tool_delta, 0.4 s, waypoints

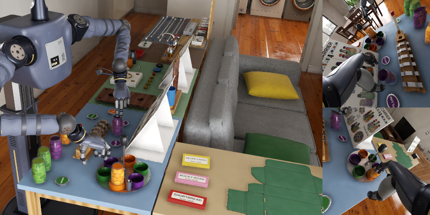R -200 883 1184, 2 100 1, 87 -2 50, 67, tips 15 6 124, 24 87 125, 6 88 125, -10 41 64, -21 39 59. L -151 901 1610, 0 100 0, -19 0 98, 67, tips 15 -6 124, 24 -87 126, 6 -88 125, -10 -40 66, -21 -39 59. Base. Camera 1034, 3 48 88, 100 -7 0

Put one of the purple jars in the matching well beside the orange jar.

R590365511502500495501t500500500i500500500m500500500r500499502l500500500 L499500500500500500499t500500500i500500500m499500500r500500500l500500500
